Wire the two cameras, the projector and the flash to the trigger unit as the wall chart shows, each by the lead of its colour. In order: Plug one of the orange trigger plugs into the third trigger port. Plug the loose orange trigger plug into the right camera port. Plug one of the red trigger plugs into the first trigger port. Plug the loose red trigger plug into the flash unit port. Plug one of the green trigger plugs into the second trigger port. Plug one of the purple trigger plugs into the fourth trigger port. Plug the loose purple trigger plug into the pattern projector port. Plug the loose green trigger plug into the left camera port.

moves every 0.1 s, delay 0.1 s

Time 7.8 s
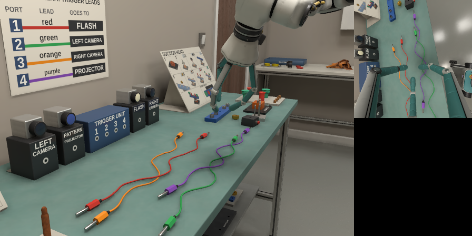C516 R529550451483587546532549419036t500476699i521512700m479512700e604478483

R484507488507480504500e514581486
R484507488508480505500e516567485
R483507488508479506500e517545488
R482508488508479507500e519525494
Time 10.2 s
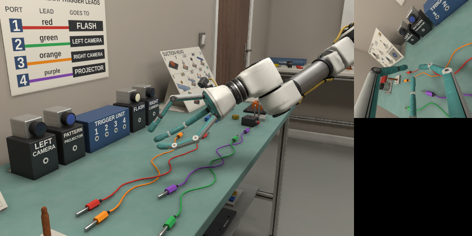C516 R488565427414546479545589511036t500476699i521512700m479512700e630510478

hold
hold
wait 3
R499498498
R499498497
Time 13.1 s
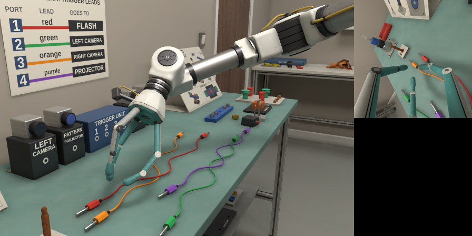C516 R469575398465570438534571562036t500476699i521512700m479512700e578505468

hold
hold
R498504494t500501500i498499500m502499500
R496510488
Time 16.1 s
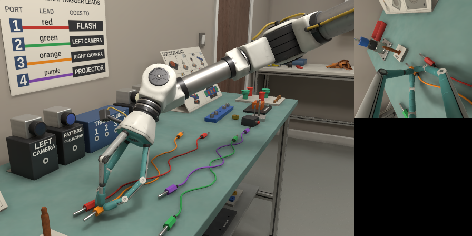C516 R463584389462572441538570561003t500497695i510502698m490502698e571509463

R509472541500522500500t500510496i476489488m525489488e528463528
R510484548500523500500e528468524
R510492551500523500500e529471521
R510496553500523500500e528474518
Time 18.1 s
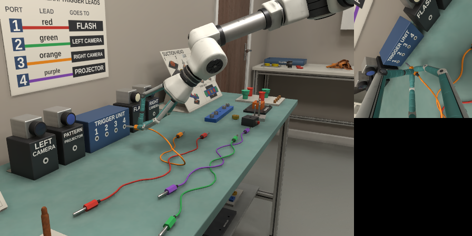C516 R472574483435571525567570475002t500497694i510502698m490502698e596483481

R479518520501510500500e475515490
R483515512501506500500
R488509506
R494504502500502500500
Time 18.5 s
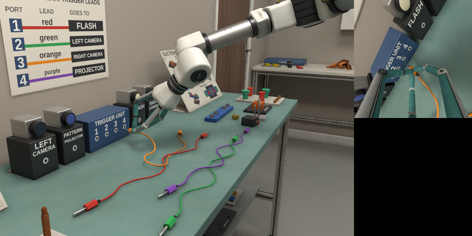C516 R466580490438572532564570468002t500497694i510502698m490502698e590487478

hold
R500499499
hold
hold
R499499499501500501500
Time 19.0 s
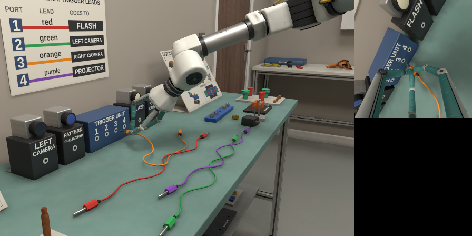C516 R464581491438572533563570466002t500497694i510502698m490502698e588488477

R497499500
R495500501501499502500
R494499501
R494499501
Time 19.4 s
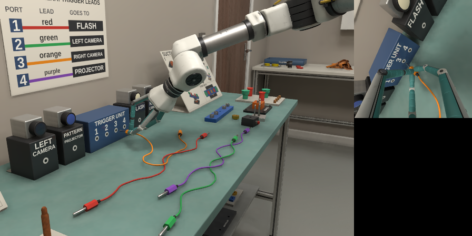C516 R463581492437570533562571467002t500497694i510502698m490502698e587489477

R494499502501499501500
R494499502
R494499502
R494498502
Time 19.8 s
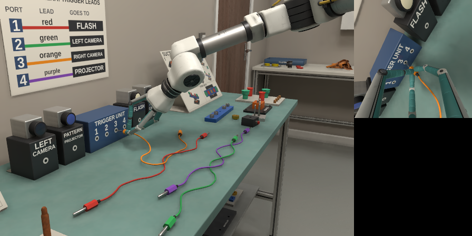C516 R461582493436570533562572468002t500497694i510502698m490502698e586489477

R494498502
R494498502
R494498502
R494498502
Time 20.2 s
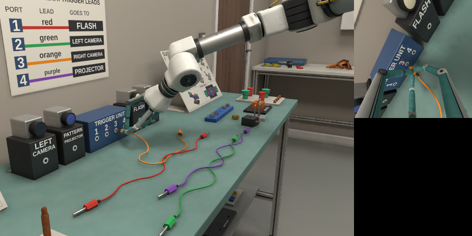C516 R459582494436570533562572468002t500497694i510502698m490502698e584490476

R494498501
R494497502
R493497503
R494498502i476489489m524489489
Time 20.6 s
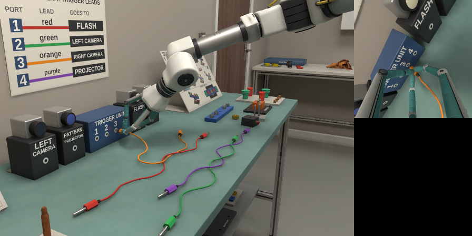C516 R457581495436570533562572468002t500499694i510503698m490503698e583490475

R496498501
Rt500508497
Ri477489489m523489489
hold
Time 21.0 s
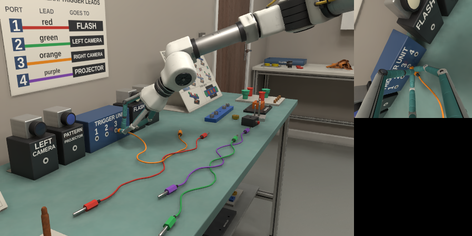C516 R456581495437570533562572468002t500499694i510503698m490503698e582490475

Rt500507498i478490490
Rt500506498i479490490m522490490
R499498499t500500501i486494494m514494494
R501499498501501501500t500490504i498501499m502501499
R502502498503501505500t500485505i505505501m495505501
R504505497504501508500t500485504i506506502m495506502
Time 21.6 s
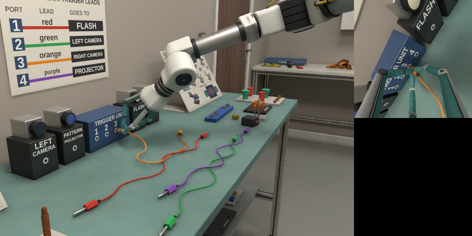C516 R456581495436569534562572468007t500493697i510504698m490504698e582490475

R505508496505501510500t500493502i506505502m495506502e515519502
R504506497505501510500i502502501m497504501e514520501
Rt500501500i499500500m499500500
Ri499499500m501499500
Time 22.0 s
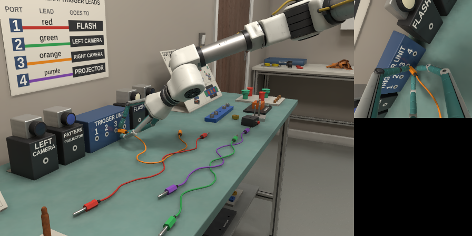C516 R457583495429560537553580472024t500482700i516509700m484510700e586495475

R501499498501500501500
hold
hold
Rt500502500i499499500m502499500
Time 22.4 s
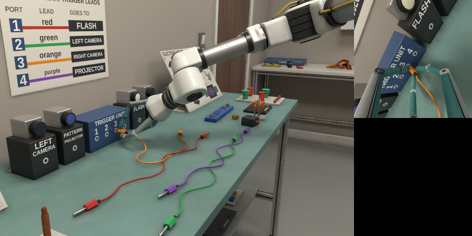C516 R457583495428559538552581473022t500483700i515508700m485509700e588497476

Rt500505500i495497500m505497500
Rt500505500m505497500
Rt500501500i495498500m505497500
Rt500504499i497498499m504497498
Rt500515494i483490492m518489491
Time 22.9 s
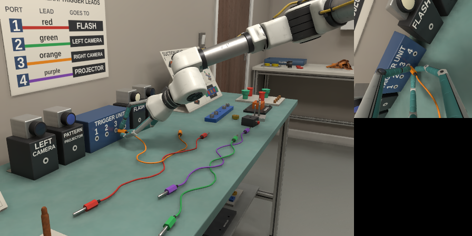C516 R457583495428559538552581473014t500486700i511506700m489507701e588497476

Rt500526489i470483484m531482483
Rt500530486i464480479m537478479
R500499498
Rt500527488
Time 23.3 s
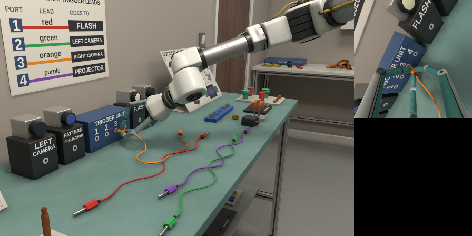C516 R457583495428558538552581473009t500490698i509505699m490506699e588497475

Rt500526489i464479480
R499499499m537478479
R496499500
R494499502
R492499503
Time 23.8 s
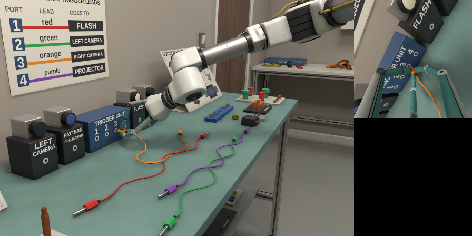C516 R457583495428558538552581473009t500491697i509506699m490507699e587497475

R490499504
R488499505t500523491i464478479m536476479
R487499506
R486500507t500525490i465478480m536476479
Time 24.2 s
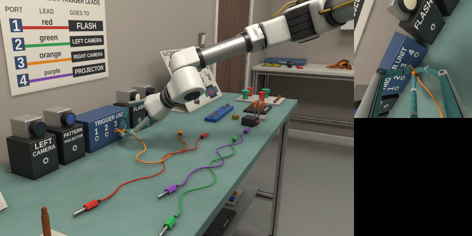C516 R455583496428559538552581472009t500492696i509507699m490508699e586497475

R489499505
hold
hold
hold
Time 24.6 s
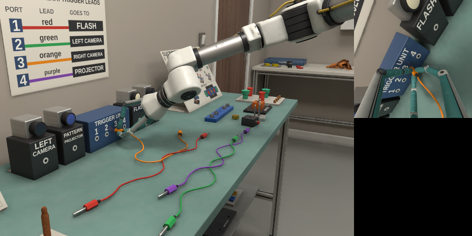C516 R453583497429559538552581472009t500493696i509508699m490509699e583497474

R496500501
R499500499
R502501498
R503500497
R503500497
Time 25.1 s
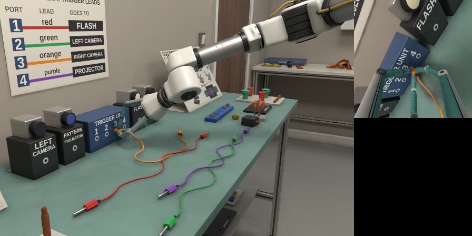C516 R454583497428558538552581473009t500492697i509507699m490508699e584497474

Rm536478480
R502500497500500500500
hold
hold
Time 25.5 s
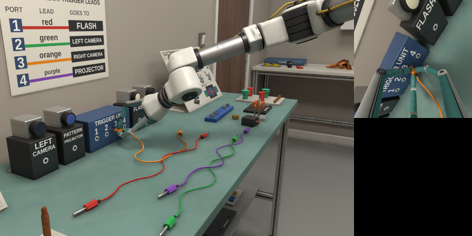C516 R454583497428558538551581473009t500491697i509506699m490507699e585497474

Ri465480481
Rt500514495i482490492m519489492
R500499498t500499500i500500501m500500501
R500499499i501500500m499500500
Rt500499500i501501500m499501500
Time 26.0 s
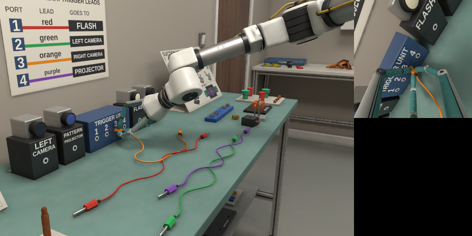C516 R454583496428558538551581473012t500489698i511507700m489508700e585498474

R503498497t500499500i501501499m499501499e500496501
R510495493t500498499i502501499m499501499
R519490488500502500500t500490501i508504500m492504500
R527483482500506499500t500489502i508505501m492504500
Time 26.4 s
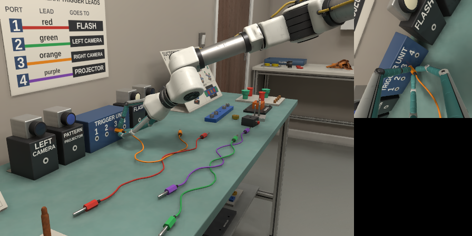C516 R456582496428558538551581473017t500487697i513508699m487509699e586497475

R530479480499512498500
R527478481498517498500i503501500e505496503
R524481485498521497500t500499500m499500500
R524485489498522497500
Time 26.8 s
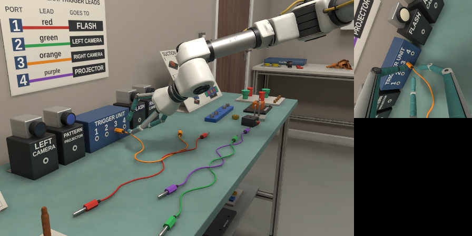C516 R466576490435560547548580464035t500477699i521512700m479513700e592496477

R525489493498523497500
R527492497498523497500
R527494500498523498500
R526496504497523498500
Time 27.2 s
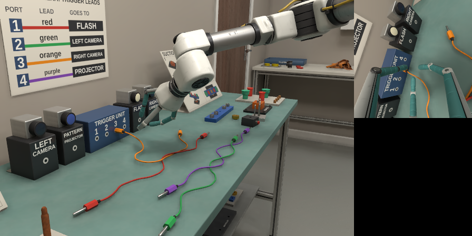C516 R477573490454564562538577449036t500476699i521512700m479513700e589496476

R526498506497523498500
R526500508497523498500
R525502508497523498500
R525503509497523498500
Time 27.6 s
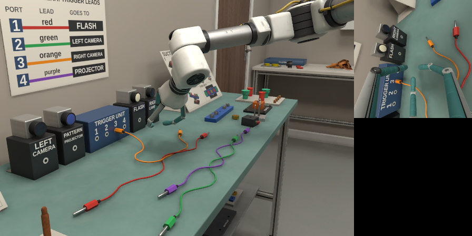C516 R487573493472567569524574437036t500476699i521512700m479513700e587498475

R524503510497522499500e493503496
R522502511497521499500
R521502510497519499500
R519502509497516499500
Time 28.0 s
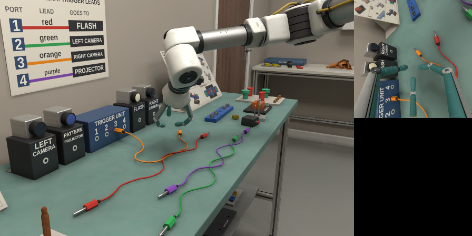C516 R495575497489570571510572431036t500476699i521512700m479513700e585499474

R517502507498513500500
R514501506499509500500e501498501
R511501504500506500500e501496502
R506500502500503500500
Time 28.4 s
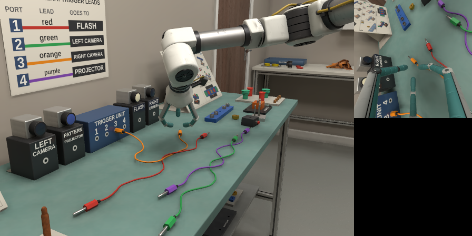C516 R502576500499571570500570429036t500476699i521512700m479513700e585499474

hold
hold
hold
R500503505t500502500i497499500m503498500
R500509512500501500500t500503500i495498499m505497499
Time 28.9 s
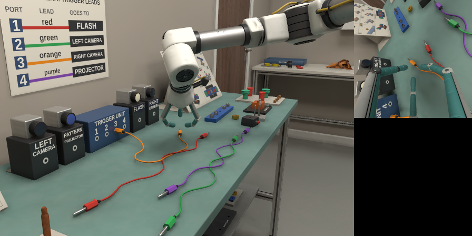C516 R502576501500571570499570429036t500476699i521512700m479513700e585498474

R501517521500501499500t500513496i484491494m516490494
R501523527t500501500i499499500m501499500
R500526527t500508498i490494497m510494497
R501525523500500500500t500495502i507504503m493504503
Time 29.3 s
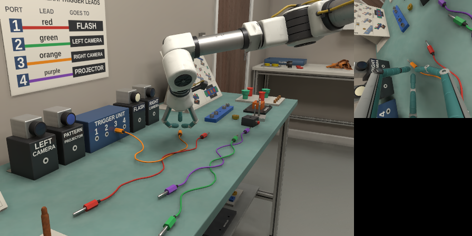C516 R503582508502572570499570428018t500483698i512507697m488507698e585501473

R501520516
R501515511
hold
hold
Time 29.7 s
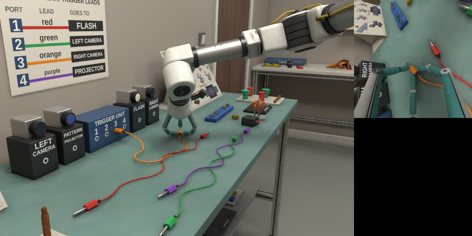C516 R503590514502572570499570428026t500480699i517510699m483509699e585504472

R500501500
hold
Rm499502501
R500500499i501503501
Rt500504500i497500501m503500501
R500501499m504499501
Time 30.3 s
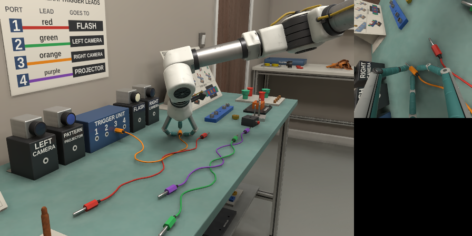C516 R503590514501572570499570428025t500480699i517508699m484508699e585504472

Rt500504500i496499500m504499500
R500501498t500504500i496499500m504499500
Rt500504500i500502500m501501500
Rt500503499i494499498m507498498
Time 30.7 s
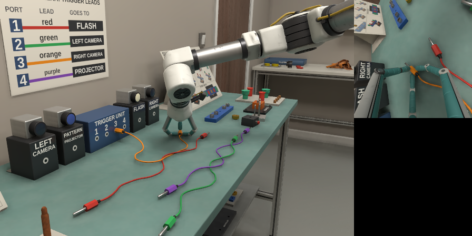C516 R503590514502572570499570428016t500485699i514506699m487505699e584504472

Rt500509496i484494494m516493494
Rt500516493i475488490m525488489
Rt500517493i473488488m527487487
Rt500512495i476492490m524493490
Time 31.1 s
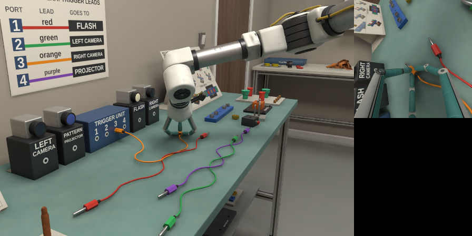C516 R503590514501572570499570428005t500493696i510501697m491500698e584504472

R501499499t500511496i475492489m526492488
R501491499500499500500t500513495i474490488m526490488
R501482499500496500500t500514495i473489488m527489487
R502472501500490500500t500514494i472488486m529488485
R503468503500484500500
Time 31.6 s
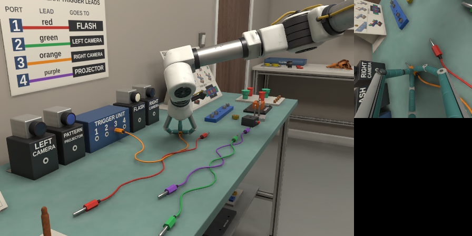C516 R503587515500572570501570428003t500496695i510501698m491501698e587502474

R504469506500479500500
R504471511500476500500
R504475516500476500500
R504478521500475500500
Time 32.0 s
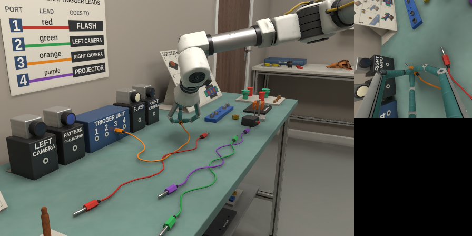C516 R503579517485572568515570430002t500497694i510502698m491502698e597497479

R504484525500475500500t500512495i470487485e541484510
R504488528500475500500e540486508
R503494530500475501500e536491505
R501499530500475501500e530495503
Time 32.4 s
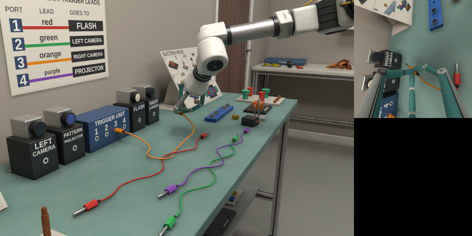C516 R503573526465572560537569438002t500498694i510502698m491502698e614490483

R497502530500475501500e520496502
R494505528500475501500e511500501
R491507526500476501500
R489509524501477501500
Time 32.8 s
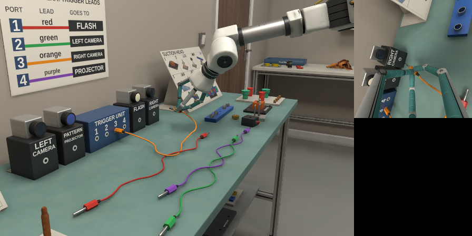C516 R501574534451572548552569449002t500498693i510501698m491502698e619489484

R486511521501480501500
R483512519501484502500
R484512514501490502500
R487511509
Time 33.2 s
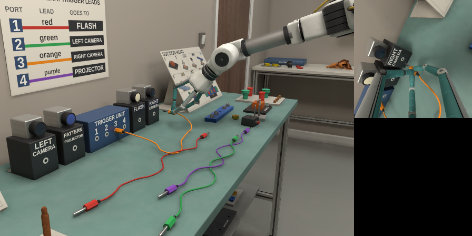C516 R496578541441572535562569463002t500498693i510501698m491502698e616494483

R492506503
R496502500
hold
R499499497501500500500
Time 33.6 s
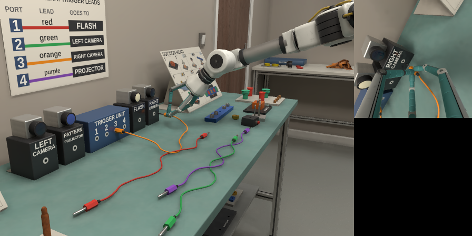C516 R492582544438572533563570466002t500498693i510501698m491502698e612500481

hold
hold
hold
R499497498500500499500
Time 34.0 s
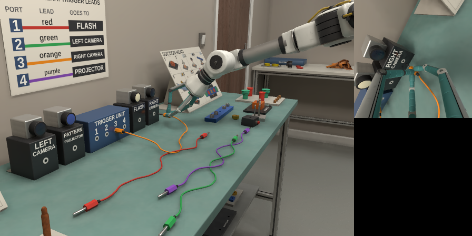C516 R492582544438571533563570466002t500498693i510501698m491502698e612500481

R497497499499500498500
R495496499498501497500
R494496499498501497500
R494497499
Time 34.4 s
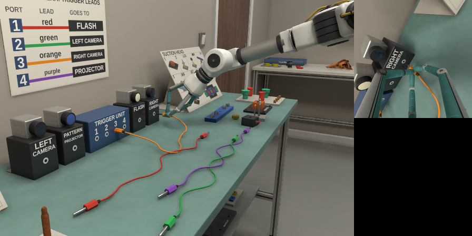C516 R490581544440573532564568465002t500498693i510501698m491502698e609499481

R494498500
R494498500500500499500
R495498501
R494497501
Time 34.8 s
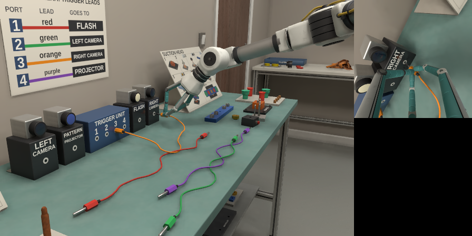C516 R488581545441574532565567464002t500498693i510501698m491502698e606499480

R494497501
R494498501
R494497501
R494497501
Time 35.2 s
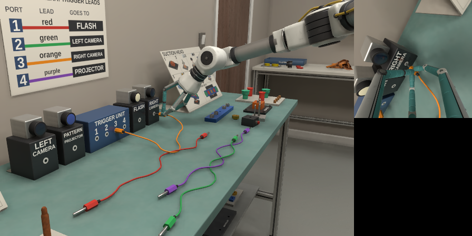C516 R487581546442575532566567464002t500498693i510501698m491502698e604500480

R494497501
R494497501
R493497501
R493497501
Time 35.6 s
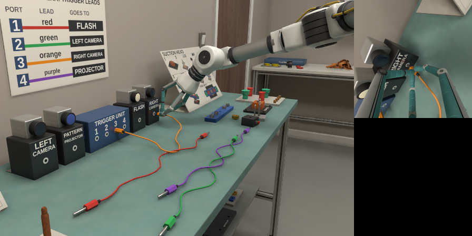C516 R485581547442575532566566464001t500500693i510502698m491503698e601501479

hold
hold
hold
R500497498t500508497i471487485
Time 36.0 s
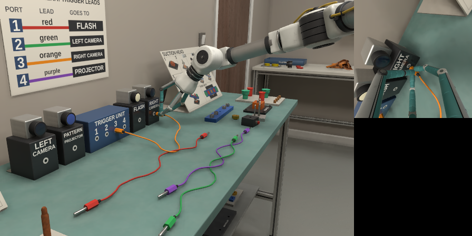C516 R484581547442575532566566464001t500500693i510502698m491503698e599501478

R501498497t500503500i479491490m521490490
R502499497502500504500t500492504i493500497m506499497
R503501496504500507500t500484506i503506501m496505501
R504504496506500510500t500483506i505507501m494506501
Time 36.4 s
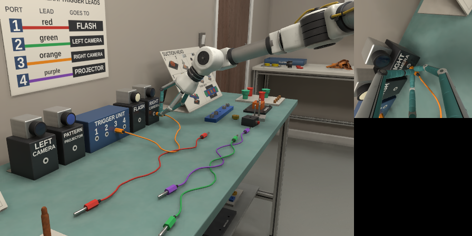C516 R484581547440573533564568465004t500495695i511503698m490503698e600501478

R505505496507499511500i505507502m494507502
R505506496506499511500t500498501i504505502m497503501
R504503497505499510500i501501501
R503501497504500507500i499499500m500499500
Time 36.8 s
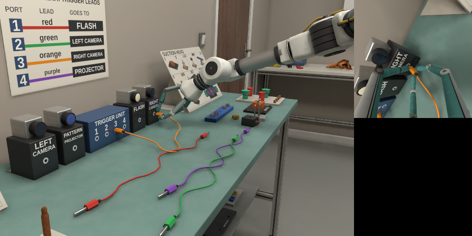C516 R485583547431562537555579471024t500482700i516511700m485510699e609508478

Ri499498499
hold
hold
hold
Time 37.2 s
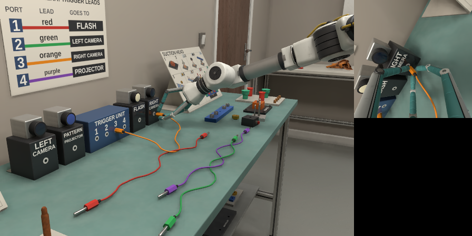C516 R485583547429559538552581472023t500483700i515509699m485509699e610510478

hold
R500497497
R500496496
hold
R501496496
hold
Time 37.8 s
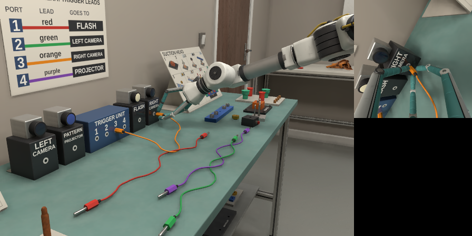C516 R485583547429559538552581473023t500483700i515509699m485509699e611509478

hold
R500498497
hold
Rt500505500i496498500m504498500
R499499498
Rt500505500i496498500m504498500
